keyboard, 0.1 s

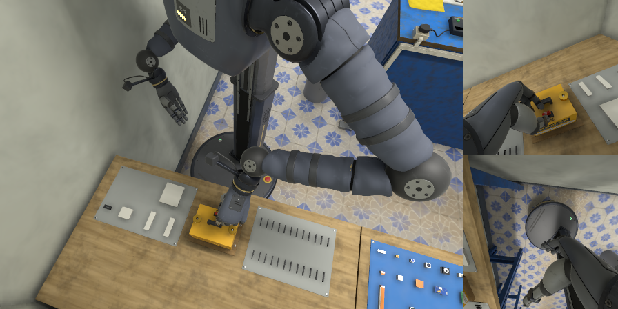R -200 776 526, 61 37 -70, -21 93 31, 96, tips 15 -12 123, 21 106 124, 4 106 125, -13 107 122, -28 104 102. L -41 725 161, -29 95 9, 23 -2 97, 5, tips 16 -33 124, 15 -63 125, 7 -43 70, -9 -39 62, -22 -39 56. Base. Camera 847, -1 90 44, 100 1 0

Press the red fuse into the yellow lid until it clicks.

L> r5 w1 x1
